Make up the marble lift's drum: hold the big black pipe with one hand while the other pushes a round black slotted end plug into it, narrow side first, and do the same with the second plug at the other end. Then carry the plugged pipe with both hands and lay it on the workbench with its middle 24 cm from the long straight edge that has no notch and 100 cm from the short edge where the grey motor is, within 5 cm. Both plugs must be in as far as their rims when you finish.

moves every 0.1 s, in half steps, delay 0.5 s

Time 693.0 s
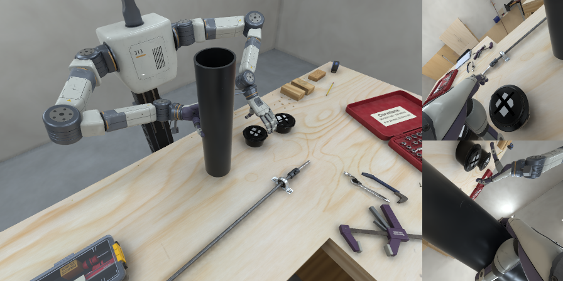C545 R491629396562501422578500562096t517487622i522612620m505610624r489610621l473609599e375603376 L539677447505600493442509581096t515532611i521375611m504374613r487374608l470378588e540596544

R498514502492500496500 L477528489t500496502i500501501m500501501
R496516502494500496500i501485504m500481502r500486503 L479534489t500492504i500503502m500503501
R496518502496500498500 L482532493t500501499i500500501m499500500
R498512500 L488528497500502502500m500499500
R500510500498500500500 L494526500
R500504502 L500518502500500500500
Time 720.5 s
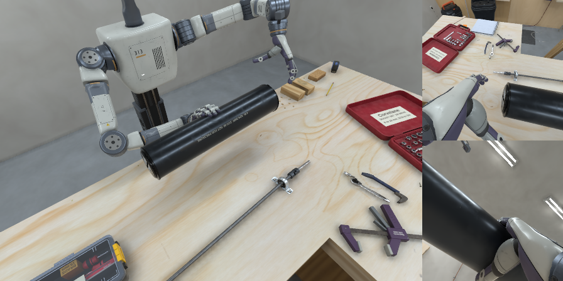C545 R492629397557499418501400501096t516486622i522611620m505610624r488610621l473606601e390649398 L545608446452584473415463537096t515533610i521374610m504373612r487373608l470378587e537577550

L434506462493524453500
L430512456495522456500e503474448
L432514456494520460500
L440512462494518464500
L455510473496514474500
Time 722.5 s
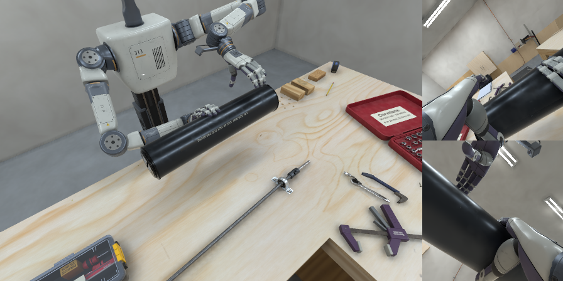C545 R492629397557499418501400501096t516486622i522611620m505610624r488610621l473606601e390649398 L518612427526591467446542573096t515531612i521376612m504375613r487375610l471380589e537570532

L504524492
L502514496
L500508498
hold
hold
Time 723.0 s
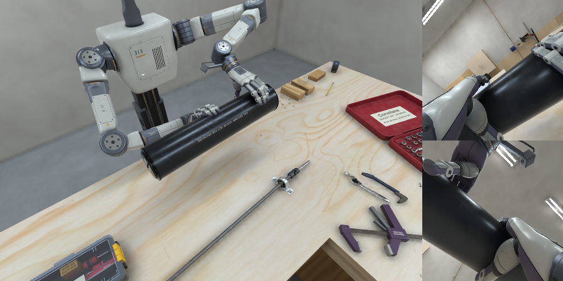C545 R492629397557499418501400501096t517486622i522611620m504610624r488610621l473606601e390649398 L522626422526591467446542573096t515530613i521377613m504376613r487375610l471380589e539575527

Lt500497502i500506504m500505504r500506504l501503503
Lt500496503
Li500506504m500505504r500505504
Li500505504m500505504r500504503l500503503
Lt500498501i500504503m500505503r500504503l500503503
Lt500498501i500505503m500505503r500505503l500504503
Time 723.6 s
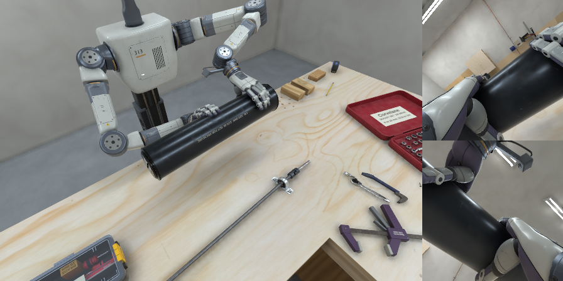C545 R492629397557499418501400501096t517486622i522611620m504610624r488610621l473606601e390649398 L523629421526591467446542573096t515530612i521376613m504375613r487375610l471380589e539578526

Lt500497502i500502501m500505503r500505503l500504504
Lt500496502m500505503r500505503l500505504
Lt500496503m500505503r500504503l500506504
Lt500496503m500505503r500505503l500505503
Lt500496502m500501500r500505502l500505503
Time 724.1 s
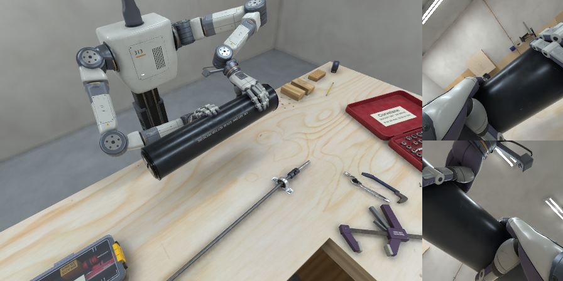C545 R492629397557499418501400501096t516486622i522611620m504610624r488610621l473606601e390649398 L523629421526591467446542573096t515525615i521384619m504383619r487383616l472384594e539578526

Lt500496502m500499499r500506501l500504503
Lt501485504i500508503m500505501r500503501l500502502
Lt501470506i500515505m500510502r500503501l500499500
Rt492531502i501484505r501489503l500496502 Lt501458504i500521505m500514502r500505501l500501501
Lr500507502l501504502
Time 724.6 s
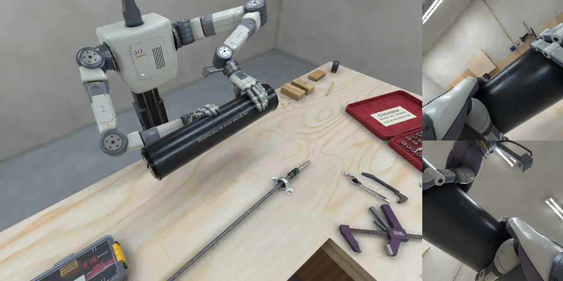C545 R492630397557500418501400502096t516486622i522611620m504610624r488610621l472606601e390649398 L523629421526591467446542573096t515520619i521386619m504389623r488390620l472393600e539578526

Ll501506503
Lm500514502
Lr501508502l500501501
Lt500462503i500519505
R494498502502500500500 L496502500
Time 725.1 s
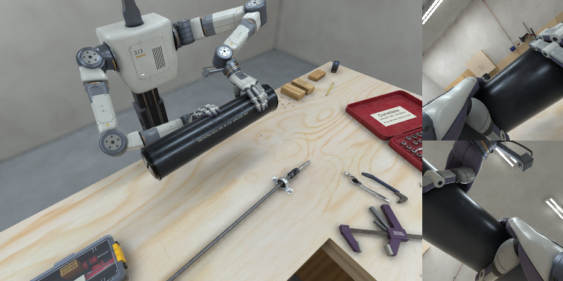C545 R492630397557500418502400502096t516486622i522611620m505610624r488610621l473606601e390649398 L523629421526591467447542573096t515515621i521390621m504390623r487391620l471393600e539578526

R490500499 L490504499500498502500t499463502l501506503
R482506497506502502500 L482510495502498502500
R474510495508502504500 L477514491504498504500
R466518492510502505500 L469522488508498506500m500516502l500503501
R459522488512500507500e460502492 L461526484508498506500e491494449
R451528483514500509500e451500489 L453532481510496509500
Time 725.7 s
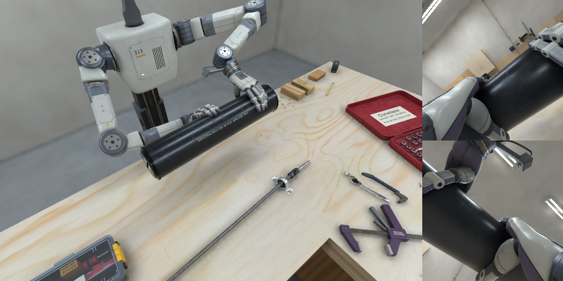C545 R492630397557499418501400502096t515486622i522611620m505610624r488610621l473606601e389649398 L523629421525591467447542574096t516513622i521389620m504389623r488390620l471393600e539578526

R443530481514502509500e443498489 L447536477512496509500t498465502r500510503l500503502
R439536480515502511500i501484504r500490503e438498492 L443540477514498509500
R439536480515502511500e436496492 L443542475513498511500
R441538483517502513500e436494494 L445544477515498513500
R443536483519502515500e438490494 L445544477517498513500
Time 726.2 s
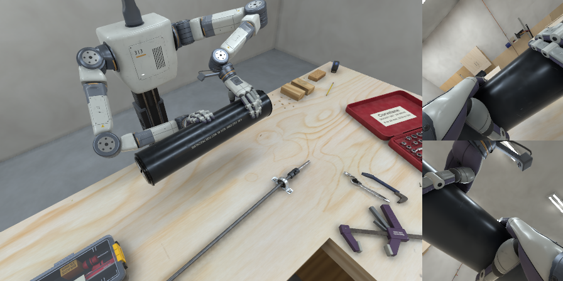C545 R485635394557507418505400496096t515486622i522611620m505610624r488610621l473606601e382650397 L516634418521594472446535576096t515513622i521388620m504389623r488390620l472394601e538577518

R445536483521502515500e440488495 L449544479519498515500r500512503
R447538483523500515500e442486497 L451546479521498515500
R449540485525500517500e444482497 L453548479523498517500
R451540485527502520500e448478495 L455550479523498519500
R455540485527502522500e454478495 L457550479525498519500
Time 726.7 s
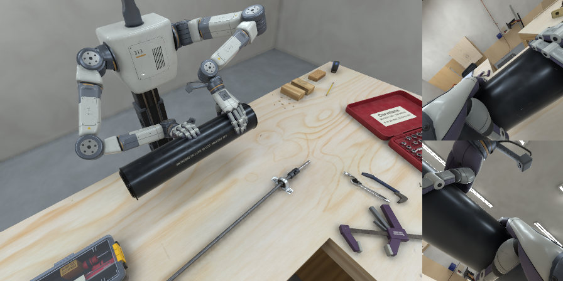C545 R470646388555523420515403483096t515486622i522611620m505610624r488610621l473606601e366649394 L501645412512598485443519580096t515513622i521388620m504389623r488389620l472394601e534578501

R457540485529502522500e456476495 L461550480527498520500t499466502l500505503
R461540488529502520500e460476496 L463550482527498520500
R463538490527502520500e466476496 L467550484525498519500
R468536492523502519500e474480496 L473548486521498517500
R476532493521502517500t494530502r501489502e482482495 L479544489519498515500
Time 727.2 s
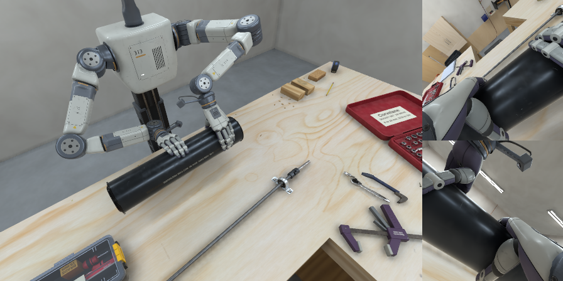C545 R457659384549547427530412463096t515486622i522611620m505610624r488610621l473606601e351645393 L488658407496600506442493581096t515513622i521388620m504389623r487390620l472394601e528583486

R482530495519502513500e488488497 L484540491517498513500
R488526497515500511500e492490498 L490536493514498509500
R492522502510500509500r501488503e498496498 L494530498510498507500
R496518502508502506500e504500498 L498526500506496504500t499467502
R498512504 L500520502504496502500
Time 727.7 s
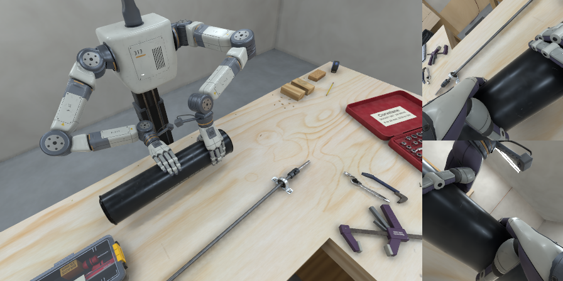C545 R447672380538571441544430444096t515486622i522611620m505610624r488610621l473606601e341639392 L478671403478593530447463576096t515513622i521388620m504389623r487390620l472394601e521593475

R500506504502502502500 L502516500502498500500
R500504504 L502512502
R500502504 L500508502
L500504502
R498498504 L500504502
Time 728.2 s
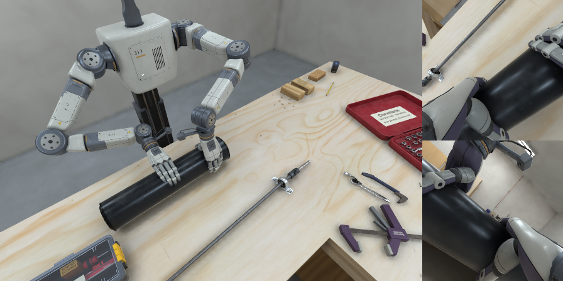C545 R444681379531582451550442435096t515486622i522611620m505610624r488610621l473606601e340637392 L475680401470586541451449571096t515513622i521388620m504389623r487390620l472394601e516601470

Rt495530502i500484504 Lt498468502i499521505r501512503l501506503
hold
hold
R500502502502500500500t497515503i500492503m500491502r500494502l500498501 Lt499484503i499510504m500508502r500506502l500503502
Rt500499500i501500500m500499500r500499500l500499500 Lt500499500i500499500m500500501r499500500l499500500
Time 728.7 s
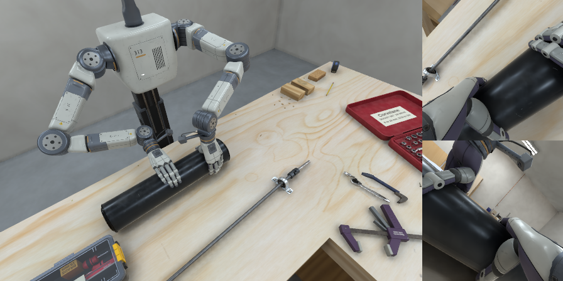C545 R444683379530582451550443435096t515487622i522611620m505610624r488610621l473606601e340638392 L476682401469586542451448570096t515513622i521388620m504389623r487390620l472394601e516603470

Rt500498499i500502499m500502499r500502499l500502499 Lt500502500i500498499m500498499r500498499l500498499
Rt500496497i500503497m500504497r500504497l500503498 Lt500503499i500497497m500496497r500496497l500496497
Rt500493496i500508494m500507494r500510493l500507495 L500502500t501507497i500490492m500494494r500490493l500492494
Rt499491494i500509493m500508493r500508494 Lt505512492i500486489m500490492r500492494l500491493
Rt498494496i500505498m500505496r500505496l499506495 Lt504512491i500492494m500495496l500493494
Rt497497498i499498503m500501499r500500499l499504496 Lt498504496i500500501m500499500r500499499l500498498
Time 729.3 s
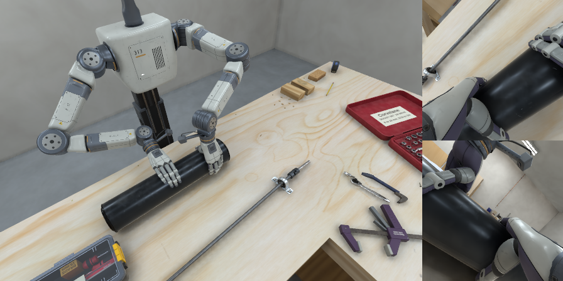C545 R444683379530582452550443435096t515486622i522613619m504612624r488612620l473607600e340638392 L476683402470586541451449571096t515514622i521387620m504388623r487389620l472394601e516603470

Rt501499500l499502498 Lt497497500i500507506
Lt497495503
Rt502500500
hold
R500496500t500494496i500507495m500506495r500507495l498508492 L500498498t500506496i500494495m500493494r500494495l498494494
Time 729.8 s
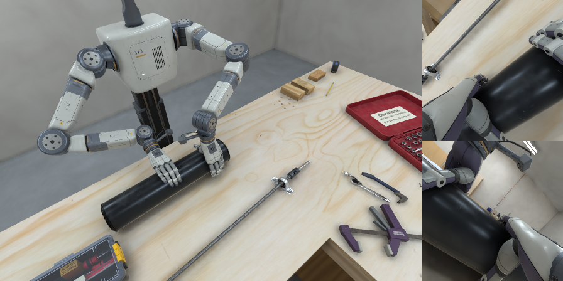C545 R444684379530582452550444434096t515476616i522622613m504620617r488621613l473614595e340638392 L476683402469586541450449570096t518529614i521374610m504379616r487380614l472384593e516603470

R498492502i500507494 L502492498
R496484506t500495496i500506495r500505496 L504484496t500506496l499494494
R493476510t500498498 L506476492l499496496
R486472503504500500500t500499499 L510472495498500500500t500501499
R475470489510500501500 L514470501492498500500
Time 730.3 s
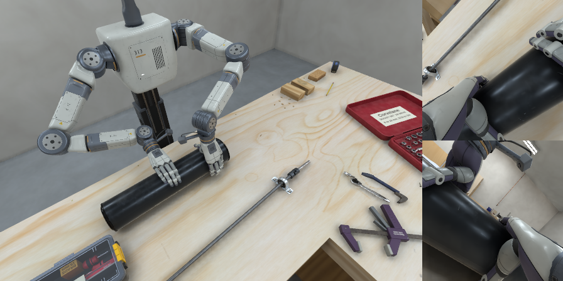C545 R444684379530582452550444434096t515475616i521618617m504619617r488620613l473614595e340638392 L476683402469586541450449570096t515526615i521381616m504381618r487380613l472385594e515603470

R458472466518498501500 L523472513486496499500
R441474445526496502500e424412498 L531476526478496499500
R426476430530496502500e411394507 L536480536472496498500
R420476425532496502500 L538482540470496498500
R416482425534494502500 L538486540470494498500
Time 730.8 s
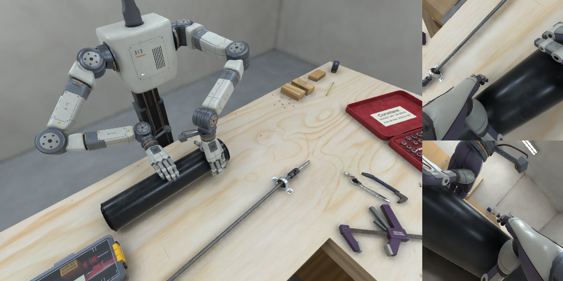C545 R442679381530583453550444434096t515468611i521625611m504625612r488626609l471620589e338636392 L477678400470586541450449570096t515532611i521375611m504374612r487374608l471379588e516601470

R410488425532494502500 L540494540472494498500
R408494429528496502500 L540498538476496499500e538502576
R416498437524498501500 L538502536480498499500e530502570
R421500443522498499500 L534502532482498499500e524504564
R427502448520498499500 L530504530484496501500
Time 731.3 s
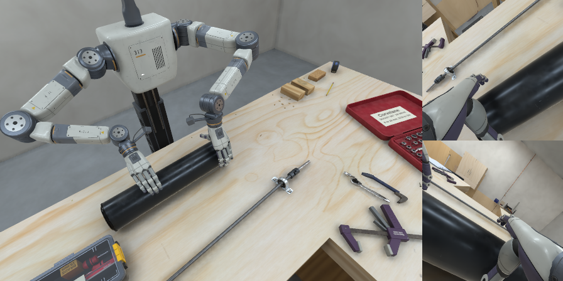C545 R427673367529592473553461425096t515468611i521625611m504625612r488626609l471620589e319615393 L485673406470593521447465577096t515532611i521375611m504374612r487374608l470378587e528596484

R433502452518498501500 L529502526486496499500
R437500454516498501500 L529500526486498499500
R433504454518498501500 L528504528484498499500
R429506454518496501500 L528508532484498499500
R430510462518496501500 L522512535484498499500
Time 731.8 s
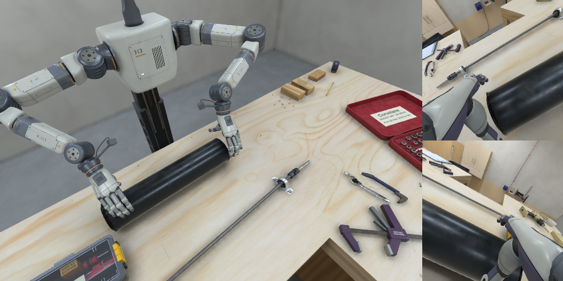C545 R404672350529596497556481420096t515468611i521625611m504625612r488626609l471620589e306600402 L495672415471596500444483581096t515532611i521375611m504374612r487374608l470378587e537597504

R439520484514498501500 L508522539488498499500
R449534511510498501500 L490536541492498500500e500526538
R458546534 L471546542
R467550546 L462548542
R475548551 L460548538
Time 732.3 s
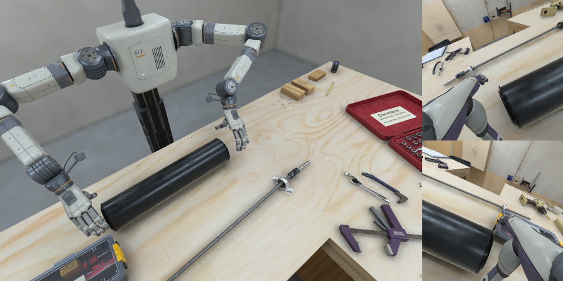C545 R386672338528595513558494419096t515468611i521625611m504625612r488626609l471620589e304597404 L502673422472595486442495581096t515532611i521375611m504374612r487374608l470378587e540601519

R485540547 L462542528
R502526538 L463528512
R516516531 L466514496
R523506523 L471506486e496510468
R521502517 L477502483
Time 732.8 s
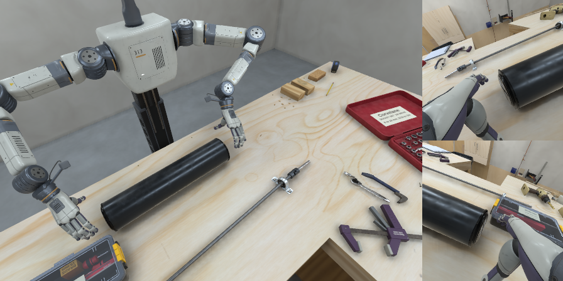C545 R373681342527594520559500419096t515468611i521625611m504625612r488626609l471620589e302596406 L499682432473594479441501581096t515532611i521375611m504374612r487374608l470378587e540609528

R519500513 L483500485
R514500509 L488500491
R504500502 L498500500
R494498496 L508498506i503500501
R483492487i504500501 L517492513
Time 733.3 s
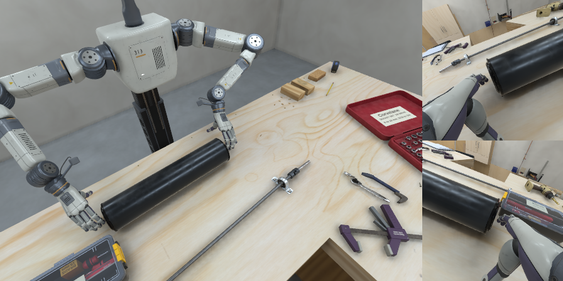C545 R374688351527594520559500419096t515468611i521625611m504625612r488626609l471620589e301594408 L490688435473594479441501581096t515532611i521375611m504374612r487374608l470378587e538616525

R475478481 L525478517
R475454483i501500500 L525454519
R477430483i499500500 L523430517e510450535
R479412485 L521412517i499500500e510438537
R481402487e480474535 L519404515e508438541
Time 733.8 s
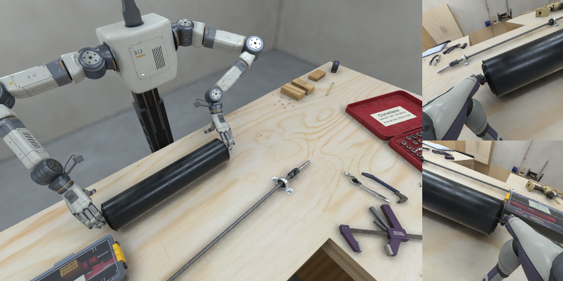C545 R376688352527594520559500419096t515468611i520625611m504625612r488626609l471620589e301594408 L488688433473594479440500580096t515532611i520375611m504374612r487374608l470378587e538616523

R483404489 L517404513e504446538
R485414489 L515414511e502450534
R487436489 L512434509
R492458492 L508458504
R496482496 L504482502
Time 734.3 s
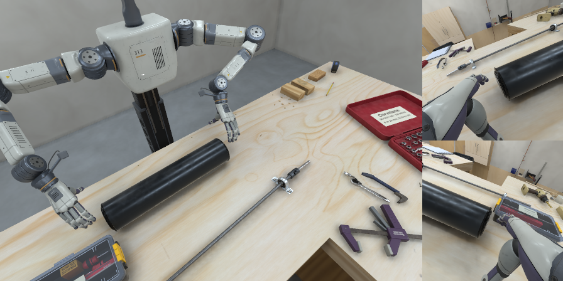C545 R370674348527594520559500419096t515468611i521626611m504625612r488626609l471620589e297589413 L494674438473594479441501581096t515532611i522375611m504374612r487374608l470378587e540606532

hold
hold
hold
hold
hold
